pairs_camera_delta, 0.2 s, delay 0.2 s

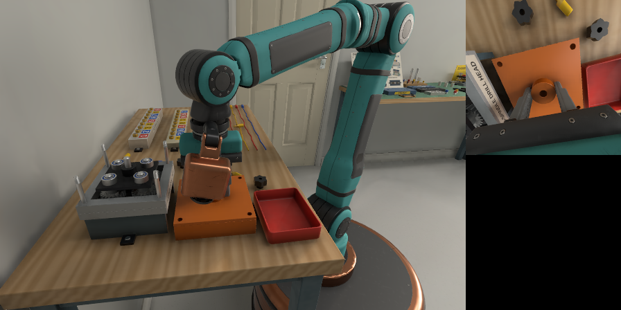R -40 72 513, 1 89 45, 99 -6 10, 44. Camera 349, -1 -89 -45

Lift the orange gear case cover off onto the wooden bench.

position x=+0 y=+0 z=+0 rotation rx=+0.0 ry=+0.0 rz=+0.0 grip=+22
